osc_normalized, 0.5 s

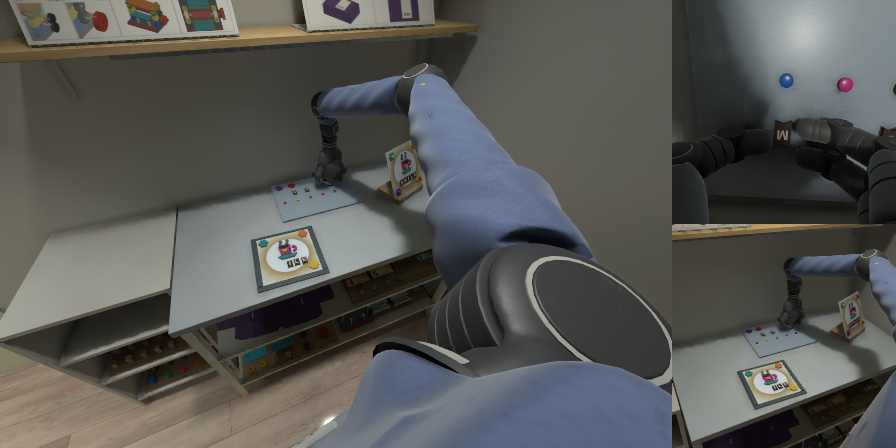R 876 -691 825, -1 1 -100, 33 95 0, 21, tips 0 -22 159, 15 21 160, -15 21 160. Camera 119 -63 1493, 54 -48 -69, -66 -75 0

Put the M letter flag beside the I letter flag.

[-0.004, -0.001, -0.077, 0.000, 0.000, 0.000, 0.72, 0.000, 0.000, 0.000, 0.000, 0.000, 0.000, 0.000, 0.000, 0.000]
